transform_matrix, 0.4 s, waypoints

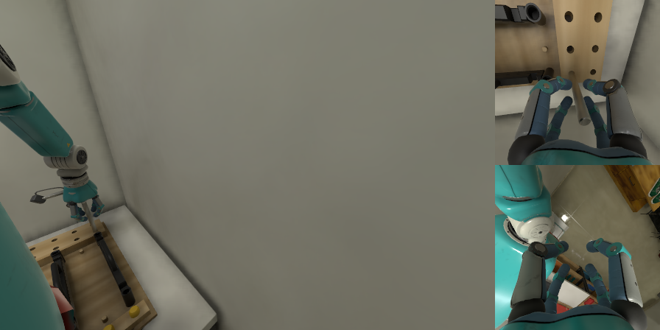R -81 -306 771, -1 -19 -98, -100 0 1, 40, tips 0 -27 123, 27 0 123, 0 27 123, -27 0 123. L 154 796 108, -1 17 -98, -71 69 13, 27, tips 0 21 123, 20 0 123, 0 -20 123, -20 0 123. Base. Head 43 23. Camera 143 63 498, 67 63 -39, 68 -73 0
right matrix: 0.002 -1.000 -0.010 -0.081 -0.981 -0.001 -0.192 -0.306 0.192 0.010 -0.981 0.771; gripper: 0.040; thumb: 0.000 -0.027 0.123; index: 0.027 0.000 0.123; middle: 0.000 0.027 0.123; ring: -0.027 0.000 0.123
left matrix: -0.702 -0.712 -0.008 0.154 -0.703 0.690 0.174 0.796 -0.118 0.127 -0.985 0.108; gripper: 0.027; thumb: 0.000 0.021 0.123; index: 0.020 0.000 0.123; middle: 0.000 -0.020 0.123; ring: -0.020 0.000 0.123
base: 0.000 0.000 0.000
head: 0.749 0.401

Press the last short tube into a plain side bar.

right matrix: 0.002 -1.000 -0.010 -0.081 -0.981 0.000 -0.192 -0.306 0.192 0.010 -0.981 0.772; index: 0.026 0.000 0.123; middle: 0.000 0.026 0.123; ring: -0.026 0.000 0.123
left matrix: -0.701 -0.713 -0.008 0.151 -0.703 0.690 0.170 0.796 -0.116 0.125 -0.985 0.074; index: 0.020 0.000 0.122; ring: -0.021 0.000 0.123
head: 0.746 0.401
